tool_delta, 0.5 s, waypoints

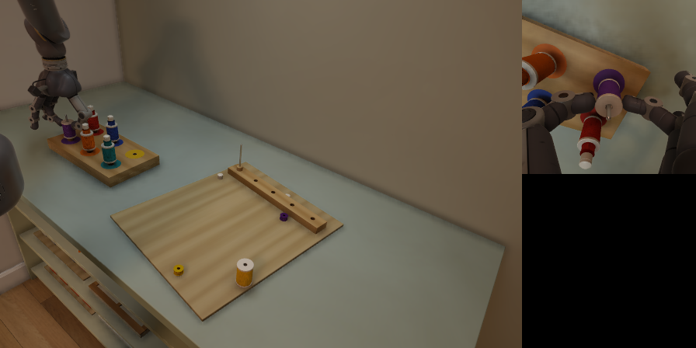R -534 524 1017, 0 100 -1, -95 1 30, 32, tips 0 -29 158, 30 95 176, 0 26 160, -30 107 171. Base. Camera 606, 5 53 84, 100 -8 0

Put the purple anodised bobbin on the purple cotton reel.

R500500484500500500507t500497500i500521488m500503500r500513491 B500500500
